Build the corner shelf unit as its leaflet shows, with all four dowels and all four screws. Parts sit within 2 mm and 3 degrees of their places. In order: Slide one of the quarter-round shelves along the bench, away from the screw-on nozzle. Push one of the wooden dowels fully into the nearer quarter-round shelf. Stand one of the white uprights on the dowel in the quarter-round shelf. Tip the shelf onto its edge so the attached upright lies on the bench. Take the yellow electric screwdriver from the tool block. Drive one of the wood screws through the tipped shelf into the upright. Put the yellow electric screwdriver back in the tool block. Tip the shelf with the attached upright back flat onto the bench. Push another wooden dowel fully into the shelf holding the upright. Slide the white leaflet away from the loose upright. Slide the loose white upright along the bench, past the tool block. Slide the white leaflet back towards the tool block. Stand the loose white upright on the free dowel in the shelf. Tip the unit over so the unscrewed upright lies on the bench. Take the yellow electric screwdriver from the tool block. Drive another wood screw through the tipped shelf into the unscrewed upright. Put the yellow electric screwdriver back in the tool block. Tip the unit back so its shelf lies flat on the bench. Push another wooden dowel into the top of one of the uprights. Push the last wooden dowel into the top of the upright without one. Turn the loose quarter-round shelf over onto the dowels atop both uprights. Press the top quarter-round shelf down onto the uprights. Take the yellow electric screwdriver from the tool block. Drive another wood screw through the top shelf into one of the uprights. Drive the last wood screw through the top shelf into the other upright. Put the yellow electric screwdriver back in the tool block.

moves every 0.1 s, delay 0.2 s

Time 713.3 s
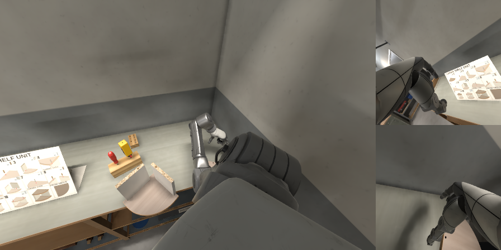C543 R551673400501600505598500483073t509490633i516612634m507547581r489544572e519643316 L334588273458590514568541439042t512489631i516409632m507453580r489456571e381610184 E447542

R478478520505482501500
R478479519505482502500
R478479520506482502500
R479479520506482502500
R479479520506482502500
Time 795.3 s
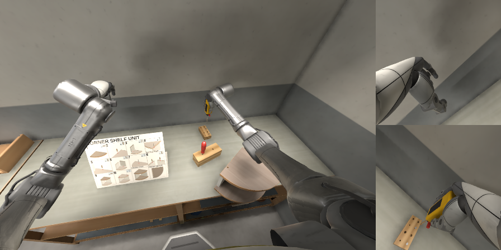C545 R534642434498600503465496594035t514523634i526574635m506575635r488572631e571606325 L411586377480590539506541409042t512489631i516409632m507453580r489456571e383609280 E491545

R499498498t500549479
Rt500549478
Rt500549478
Rt500549478i496472489
Rt499549478
R499497498t499549478
Rt499549478
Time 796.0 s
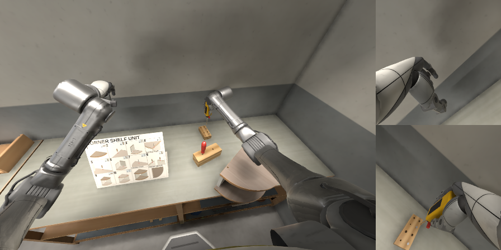C545 R534646433498600504465496594035t514523634i526574635m506575635r488572631e571607325 L411586377480590539506541409042t512489631i516409632m507453580r489456571e383609280 E491545

Rt499549478r501492498
Rt499549478
Rt499549478
R500499499t499549478
R500504498t499549478
R500510497500501500500t499549478
R501512497t499549478
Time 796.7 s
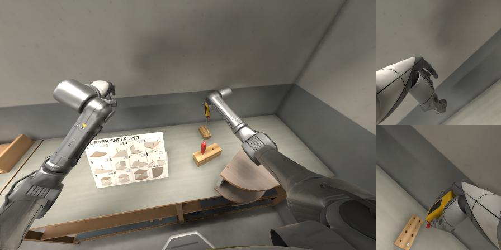C545 R534646434498600504465496594035t514523634i526574635m506575635r489571631e570607325 L411586377480590539506541409042t512489631i516409632m507453580r489456571e383609280 E491545

R501512498501501500500t499549478
R500511498501501500500t499549478
R500510497500501500500t499549478
R500505498t499549478
Rt499549478
